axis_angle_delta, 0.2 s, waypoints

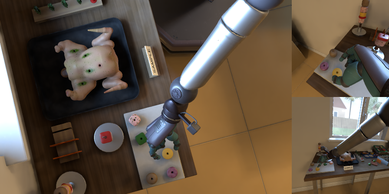R 650 389 73, 20 56 -80, 94 -33 0, 30, tips 15 16 124, 15 78 125, 7 44 74, -10 40 66, -21 39 60. Camera 667 311 1333, -7 -7 -99, -69 72 0

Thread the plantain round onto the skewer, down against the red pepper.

position: -0.1 0.1 -0.8; rotation: 0.00 -0.54 0.84 0.6; thumb: 0.0 0.0 0.0; index: 0.0 0.1 0.0; middle: 0.0 0.0 0.0; ring: 0.0 0.0 0.0; little: 0.0 0.1 0.0
